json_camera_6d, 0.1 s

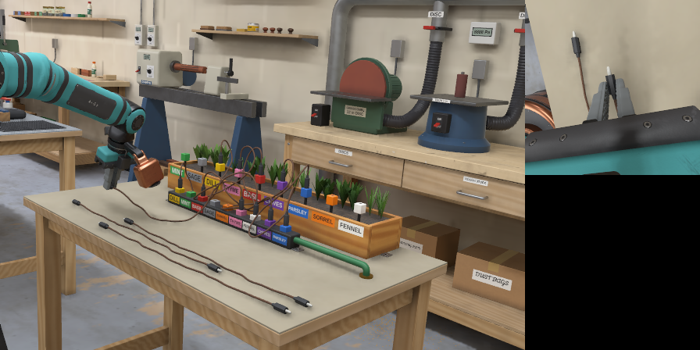R -443 27 1737, -31 85 43, 65 -14 74, 13. Camera 505, 6 -97 -22
{"arm": {"position": [-0.443, 0.027, 1.737], "rotation": [-0.693, -0.509, 0.510, 0.652, -0.142, 0.745], "gripper": 0.013}}

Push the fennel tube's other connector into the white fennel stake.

{"arm": {"position": [-0.417, -0.032, 1.714], "rotation": [-0.775, -0.431, 0.462, 0.590, -0.231, 0.774], "gripper": 0.000}}
